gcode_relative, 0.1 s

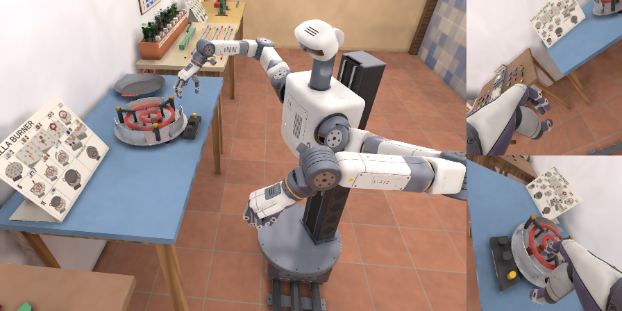R 454 -461 160, 6 -1 -100, 96 28 5, 75, tips 15 4 124, 24 93 125, 6 95 125, -10 40 66, -21 39 60. L 420 410 222, 0 -1 -100, -94 33 -1, 16, tips 15 -31 124, 24 -62 125, 6 -62 125, -10 -40 66, -21 -39 59. Base. Camera 632 846 819, -23 -74 -63, -95 30 -1

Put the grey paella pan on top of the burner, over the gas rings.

T1 G91 G1 X6.3 Y-21.5 Z-4.7 A-0.5 B-2.0 C-3.6 S52.8
T1 M100 (thumb) 0.0 4.4 0.0
T1 M100 (index) 0.0 -4.0 -0.4
T1 M100 (middle) 0.0 -3.9 0.0
T2 G91 G1 X0.0 Y0.0 Z0.0 A0.0 B0.0 C0.0 S15.8
